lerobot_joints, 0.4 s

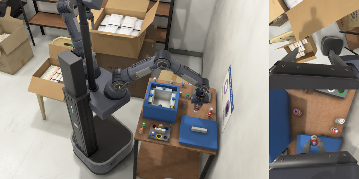R joints 45 35 -14 71 -4 58 -98, 361 -639 112, 1 -1 -100, 71 -71 1, 22. L joints 28 -2 -4 98 -18 74 -29, 311 455 292, 0 0 -100, 0 -100 0, 110. Torso joints 512. Base. Camera -754 -1111 1436, 51 48 -72, 71 -71 2
{"right_j1.pos": 44.5, "right_j2.pos": 34.8, "right_j3.pos": -13.7, "right_j4.pos": 70.7, "right_j5.pos": -4.2, "right_j6.pos": 58.3, "right_j7.pos": -98.1, "right_grip.pos": 20, "left_j1.pos": 28.4, "left_j2.pos": -2.5, "left_j3.pos": -3.9, "left_j4.pos": 98.5, "left_j5.pos": -17.8, "left_j6.pos": 73.7, "left_j7.pos": -28.8, "left_grip.pos": 100, "t1.pos": 512.3, "forward.pos": 0.0, "left.pos": 0.0, "turn_left.pos": 0.0}

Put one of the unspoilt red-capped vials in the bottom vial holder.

{"right_j1.pos": 50.8, "right_j2.pos": 22.4, "right_j3.pos": -14.4, "right_j4.pos": 85.1, "right_j5.pos": -4.2, "right_j6.pos": 55.0, "right_j7.pos": -106.4, "right_grip.pos": 13, "left_j1.pos": 28.4, "left_j2.pos": -2.4, "left_j3.pos": -3.8, "left_j4.pos": 98.4, "left_j5.pos": -17.7, "left_j6.pos": 73.7, "left_j7.pos": -28.8, "left_grip.pos": 100, "t1.pos": 512.4, "forward.pos": 0.0, "left.pos": 0.0, "turn_left.pos": 0.0}
